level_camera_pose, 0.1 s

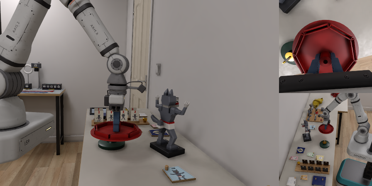R -73 218 686, 0 100 0, 3 0 -100, 27. Camera 351, 1 13 99, 100 -5 0
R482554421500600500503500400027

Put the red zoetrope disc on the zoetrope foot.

R481554423500600500503500400013
